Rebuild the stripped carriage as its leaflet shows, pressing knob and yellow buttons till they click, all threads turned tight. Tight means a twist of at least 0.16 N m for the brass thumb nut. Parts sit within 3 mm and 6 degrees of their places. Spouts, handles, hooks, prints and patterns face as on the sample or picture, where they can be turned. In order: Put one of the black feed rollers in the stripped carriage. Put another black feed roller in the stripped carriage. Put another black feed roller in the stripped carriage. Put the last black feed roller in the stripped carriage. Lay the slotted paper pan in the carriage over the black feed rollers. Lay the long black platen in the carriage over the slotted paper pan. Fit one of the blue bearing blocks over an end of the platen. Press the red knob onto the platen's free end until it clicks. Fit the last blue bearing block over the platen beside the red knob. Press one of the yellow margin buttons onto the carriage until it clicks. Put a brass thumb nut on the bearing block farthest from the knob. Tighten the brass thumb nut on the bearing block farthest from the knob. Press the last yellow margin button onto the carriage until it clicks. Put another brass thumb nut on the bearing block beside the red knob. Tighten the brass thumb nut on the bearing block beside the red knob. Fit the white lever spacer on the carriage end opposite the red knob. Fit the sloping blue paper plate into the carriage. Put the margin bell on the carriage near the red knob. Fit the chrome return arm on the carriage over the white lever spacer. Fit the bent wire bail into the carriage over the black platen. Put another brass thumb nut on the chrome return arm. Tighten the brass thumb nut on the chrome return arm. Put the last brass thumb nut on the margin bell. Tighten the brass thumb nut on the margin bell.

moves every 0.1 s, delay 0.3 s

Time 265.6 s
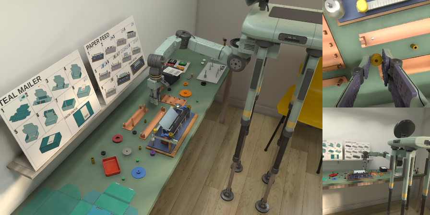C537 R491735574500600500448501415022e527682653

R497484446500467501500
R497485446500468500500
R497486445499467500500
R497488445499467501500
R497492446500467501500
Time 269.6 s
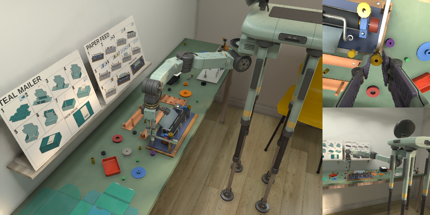C537 R488731508500600500457500410022e528682588

R499499500500553500500
R499499500500555500500
R499499500500554500500
R499499500500554500500
R499499500500553500500
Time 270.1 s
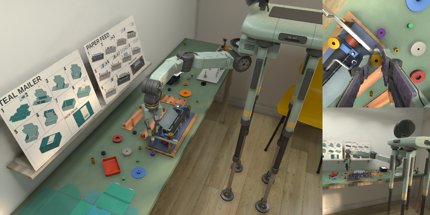C537 R488731508500600500401500486022e528681588

R499499500500553500500
R499499500500554500500
R499499501500553500500
R499499501500553500500
R499499501500554500500
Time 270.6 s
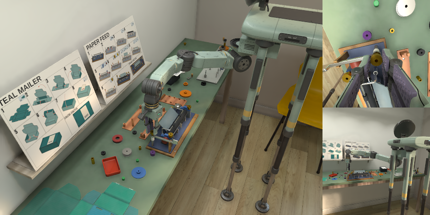C537 R488731508500600500436500577022e529680588

R499499501500555500500
R499499501500553500500
R499499501500554500500
R499499501500554500500
R499499501500555500500
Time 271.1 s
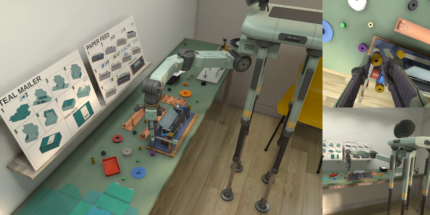C537 R488731508500600500529500596022e529679588

R499499501500554500500
R500499501500552500500
R500499501500545500500
R500499501500535500500
R500499501500520500500
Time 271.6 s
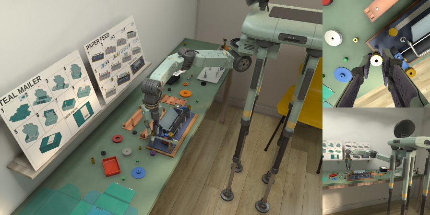C537 R488731508500600500596500527022e529677588

R500499501500507500500
hold
hold
R500499500500486500510
R500499500500471500507
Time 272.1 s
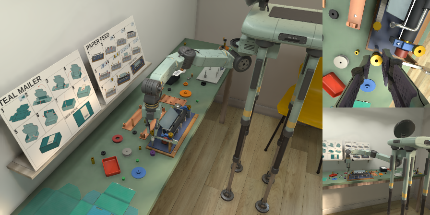C537 R488731508500600500599500484022e529677588

R500500501500458500500
R500501501500448500500
R500500500500446500500
R500500499500445500500
R500500499500444501500
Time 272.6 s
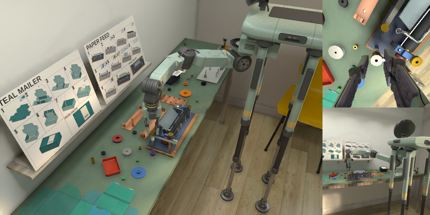C537 R488731508500600500595500532029e529678589

R500500500500444501500
R500500500500446500500
R500500500500446500500
R500500500500445500500
R500500500500445500500
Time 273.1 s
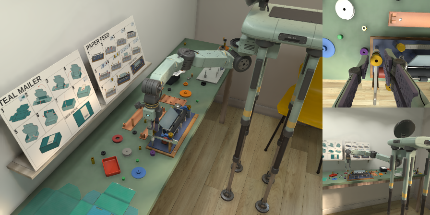C537 R488731508500600500521500598029e529679588

R500500500500444500500
R500500500500445500500
R500500500500445500500
R500500500500444500500
R500500500500445501500
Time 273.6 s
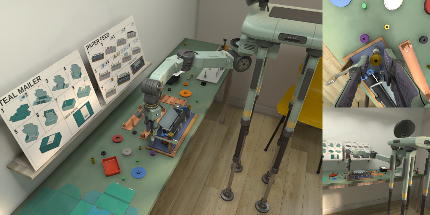C537 R488731508500600500427500568029e529680588

R500500500500445501500
R500500500500445500500
R500500500500445500500
R500500500500445500500
R500500500501446500500
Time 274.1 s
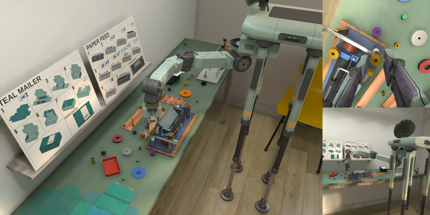C537 R488731508500600500404500472029e528681588

R500500500501453500500
R500500500500466500488
R500500500500494500500
R500500500500521500500
R500500500500540500500
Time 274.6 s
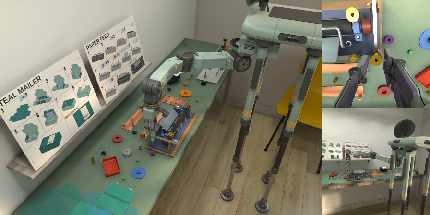C537 R488731508500600500466500406029e528682588

R500500500500551500500
R500500500500554500500
R500500500500555500492
R499500500500556500500
R499500500500556500500
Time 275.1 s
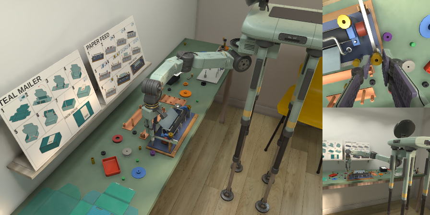C537 R488731508500600500421500438022e529681588

R499500499500556500500
R499500500500556500500
R499500500500556501500
R499500500500555501500
R498500500500556501500
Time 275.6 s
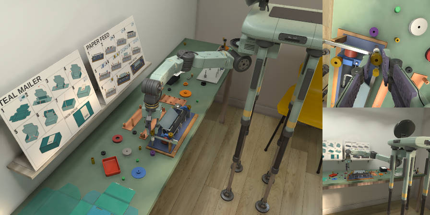C537 R488731508500600500407500537022e529680588

R498500500500556500500
R498500500500556500500
R498500501500556501500
R498500501500555501500
R499500501500555500500e499501500
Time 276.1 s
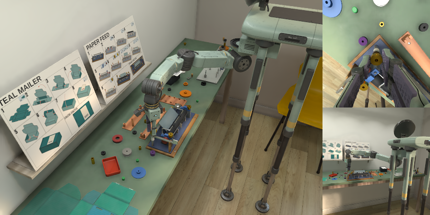C537 R488731508501600500485500599022e529679588

R499500501500556500500
R499500501500556500500
R499500501500555500500
R499500501500553500500
R499500501500547500500
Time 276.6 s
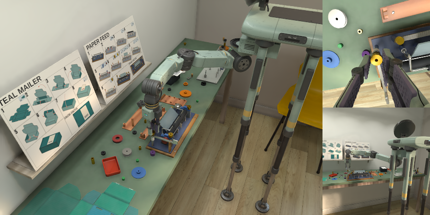C537 R488731508500600500577500563022e529679588

R499500501500536500500
R500500501500521500500
hold
hold
R500500501501486500510
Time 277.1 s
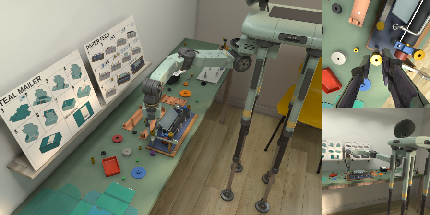C537 R488731508500600500599500486022e529677588

R500500501501471500507
R500500501500458500500
R500500500500449500500
R500500500500446500500
R500500500500445500500
